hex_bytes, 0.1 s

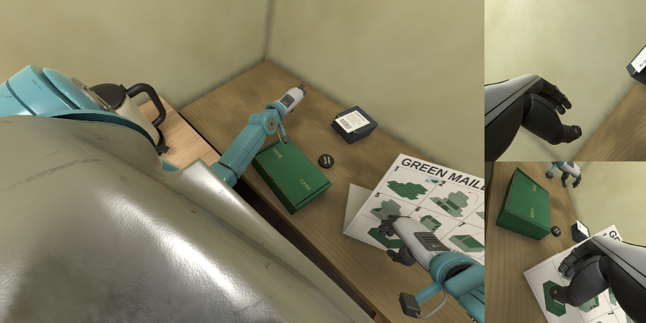R 341 482 65, 15 99 2, 5 -3 100, 27, tips 16 25 124, 21 66 125, 4 67 125. L 198 505 557, 34 66 67, -57 71 -42, 34, tips 16 -22 125, 21 -71 126, 4 -71 125. Base. Head 45 60. Camera 658, 0 86 51, 100 0 0

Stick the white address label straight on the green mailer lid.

800800800800800800B08800800800800800800800800800800800800800800800A53800800800800800800800800800800800800800800
